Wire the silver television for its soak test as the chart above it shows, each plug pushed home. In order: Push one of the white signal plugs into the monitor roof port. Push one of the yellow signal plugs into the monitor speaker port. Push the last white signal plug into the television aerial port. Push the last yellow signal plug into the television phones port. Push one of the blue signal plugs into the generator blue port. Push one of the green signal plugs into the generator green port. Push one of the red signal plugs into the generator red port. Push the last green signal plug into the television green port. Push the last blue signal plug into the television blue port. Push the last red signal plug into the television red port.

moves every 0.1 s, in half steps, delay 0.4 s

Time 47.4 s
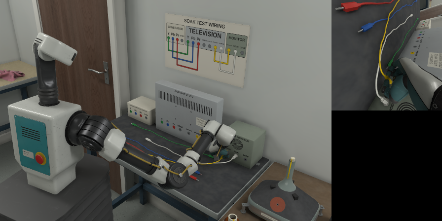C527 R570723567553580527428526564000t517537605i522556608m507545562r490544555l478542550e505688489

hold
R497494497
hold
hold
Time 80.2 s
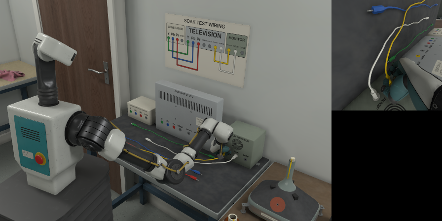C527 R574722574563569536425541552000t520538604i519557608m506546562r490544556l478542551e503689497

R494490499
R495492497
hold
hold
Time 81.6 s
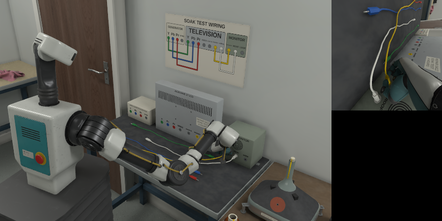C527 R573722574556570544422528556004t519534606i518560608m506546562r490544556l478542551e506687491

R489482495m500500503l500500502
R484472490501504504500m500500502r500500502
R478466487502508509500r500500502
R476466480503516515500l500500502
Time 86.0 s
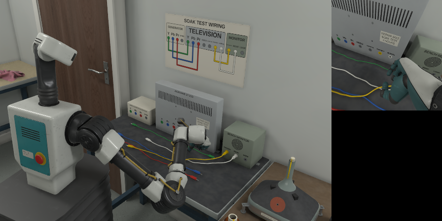C527 R532711569470590530565496576010t518529606i517565608m506543574r490540566l479539560e501691464

B508563500
B509565500
B509564500
B508563501
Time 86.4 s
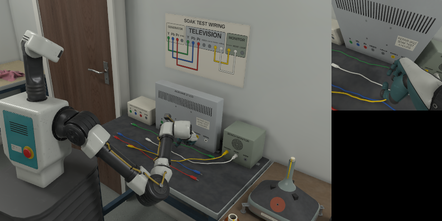C527 R512711582470591530565496576010t518529606i517565608m506543574r490540566l479539560e481692477

B507558501
B506550501
B506540500
B504529500
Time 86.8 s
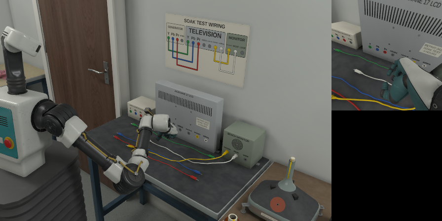C527 R490711597470591530565496576010t518529606i517565608m506543574r490540566l479539560e459691491

B502516500
hold
hold
hold
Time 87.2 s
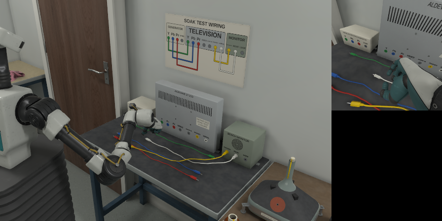C527 R475711606471591530565496576010t518529606i517565608m506543574r490540566l479539560e446691499

hold
hold
hold
hold
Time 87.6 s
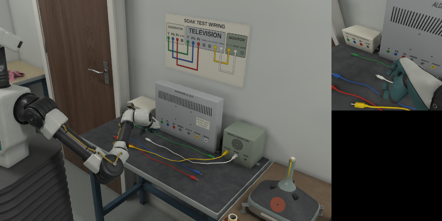C527 R474711607470590530565496576010t518529606i517565608m506543574r490540566l479539560e443691501

hold
hold
hold
R501502504
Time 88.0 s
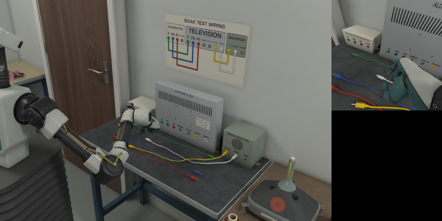C527 R473711608470591530565496576010t518529606i517565608m506543574r490540566l479539560e443691502

R504510511
R510524519
R513532525
R516538530
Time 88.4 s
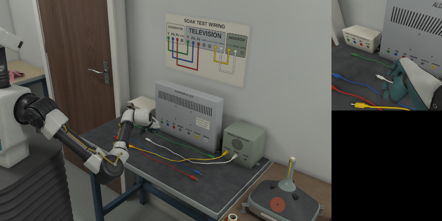C527 R474711608470591530565496576010t518529606i517565608m506543574r490540566l479539560e442692502

R516536530
R512528521
R505516513
R501506506
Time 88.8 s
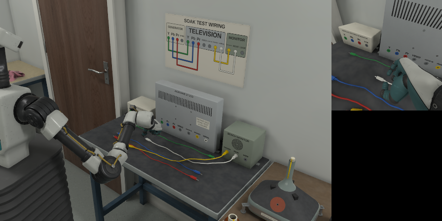C527 R477718613470591530565496576010t518529606i517565608m506543574r490540566l479539560e438698511

hold
hold
hold
hold
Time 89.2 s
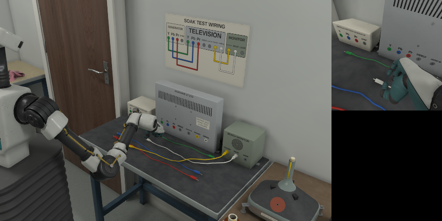C527 R479723616470591530565496576010t518529606i517565608m506543574r490540566l479539560e435701517

hold
R498494498
hold
R498496498
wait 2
R493506503500502500500
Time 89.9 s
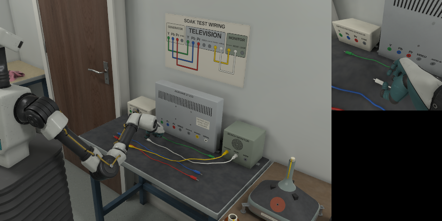C527 R479722616470591530565496576010t518529606i517565608m506543574r490540566l479539560e435701517

R488518508500506502500
R483530511498508502500
R483532511498506500500
R488528508
R495522503
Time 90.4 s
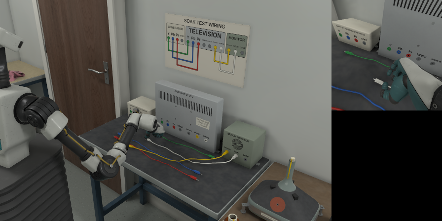C527 R478724617470591530566496575010t518529606i517565608m506543574r490540566l479539560e433702518

R498516500
R498512498
hold
Rt499500501
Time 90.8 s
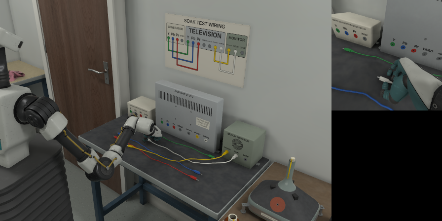C527 R476730619471591530568497573010t518529606i517565608m506543574r490540566l479539560e429705520

hold
hold
Rt499504501i501495500
hold
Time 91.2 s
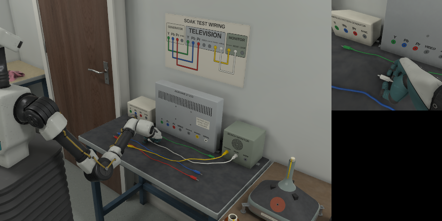C527 R476732618471591531568497573009t519530605i518565608m506543574r490540566l479539560e428706521

hold
Ri500495500
Rt499503500i500495500
Rt499500500i500495500
Rt499499500i501495500
Rt500509496i502492495m500500499r500500499l500500499
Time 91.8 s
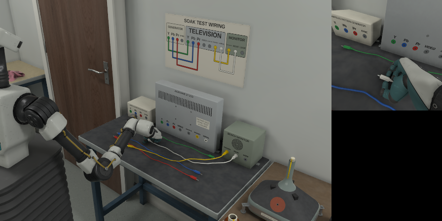C527 R476732618471591530568497573006t519531606i518560608m506543574r490540566l479539560e428706521

Rt501519491i504485489m500500497r500500497l500500497
Rt502526485i505480483
Ri504481485m500500497r500500497l501500497
Rt502525484i505479484m500500497r500500497l501501497
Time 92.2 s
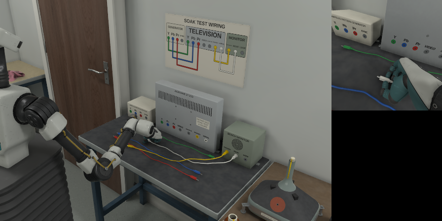C527 R476732618471591531568497573004t519531606i519556608m506543574r490540566l479539560e429706521

R498500500m500500497
R496492499m500500497r500500497l500500498
R496480501m500500497r500500497l500500498
R498466502
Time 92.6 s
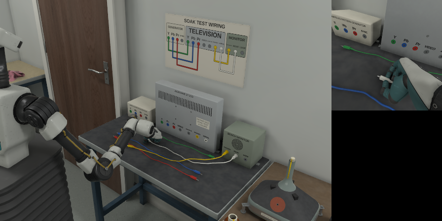C527 R476732618471591531568497573000t519534606i519555607m507543571r490540563l479539557e428706521

R498456500t501520487i504481486m500500497r499501497l500501498
R496454499t501516491i504484489m500500497l500501498
R496464499t500511494i503488492r500501497l500501498
R498478500t500510494m500501498r500501498
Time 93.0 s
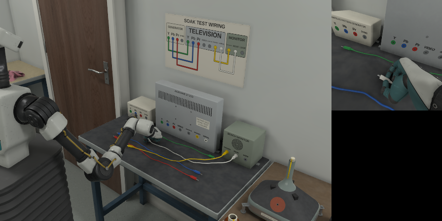C527 R476731619471591530568497573000t519535606i519555608m507544567r491540560l479539554e429705521

Rl500501499
hold
Rm500501499r499502500
R503494497500504500500
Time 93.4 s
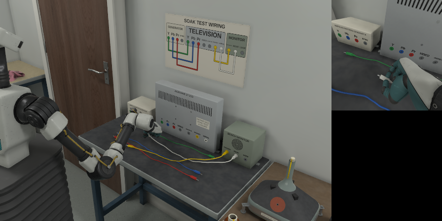C527 R476723619471591531568497573000t519535606i519555608m507544564r490541556l479541551e432703521

R512492490500510500500
R527486481500520500500
R543482471500530500500
R553478465500536500500
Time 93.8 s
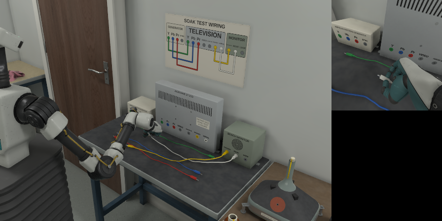C527 R476723619471591531568497573000t519535606i519555608m507545562r490542556l478542550e432703520

R555478463500538500500
R557476464500540500500
R557478464500540500500
R558478462500540500500
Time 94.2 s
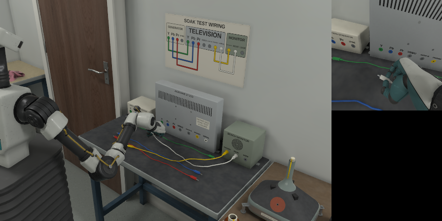C527 R485720613477591536582498558001t519535606i519555608m507545562r489543556l478542550e435701516

R558478462498540500500
R560480462498540500500
R557484464498540500500
R558490462500540502500
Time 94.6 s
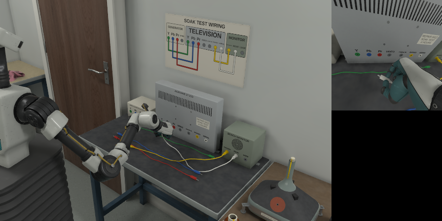C527 R497716607486590540593498536001t519535606i519555608m507545562r489543556l478542550e438698513

R558496460500540502500
R560498460500540500500
R558498462498540500500
R558496462498540500500t500510495
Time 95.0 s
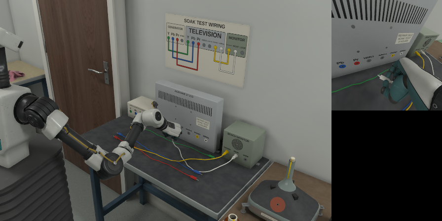C527 R511713598499591542600499504001t519535606i519555608m507545562r489543556l478542550e441695514

R558498462498540500500t500513493i503486490
R555500465498538500500t500510495i503488492
R551504473500538500500t500513493i503486490
R547512482500536500500t501515491i504484488
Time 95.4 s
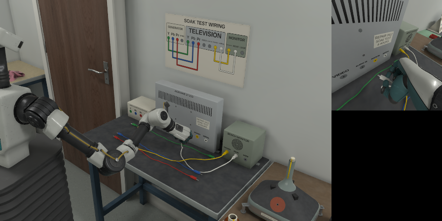C527 R525713590510591540597500475001t519535606i519555608m507545562r489543556l478542550e443693519

R540520497498534500500t500513493i503486490
R530522505498528500500t501515491i504484488
R517516508500520498500t501518490i504482486
R507508504500512498500t501517490
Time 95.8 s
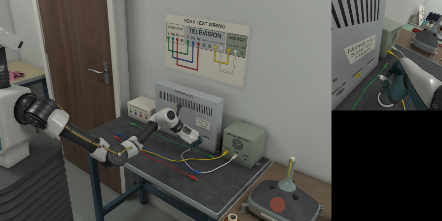C527 R536715584519591536588500453001t519535606i519555608m507545562r489543556l478542550e444691525

R502500500t500513493i503486490r500500499l500501500
Rt500510495i503488492
hold
hold
